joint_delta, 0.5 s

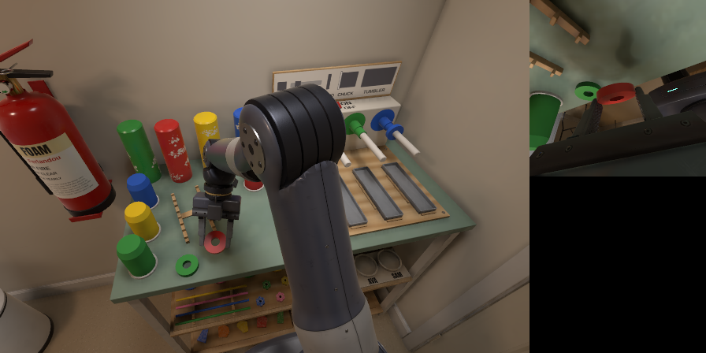R joints -18 37 87 20 80 23, 394 185 66, -46 21 -86, -25 -96 -10, 55. Torso joints 407. Base. Head -12 44. Camera 21 137 637, 70 -15 -70, -21 -98 0

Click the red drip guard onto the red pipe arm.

R664330668448248297490 B500500500
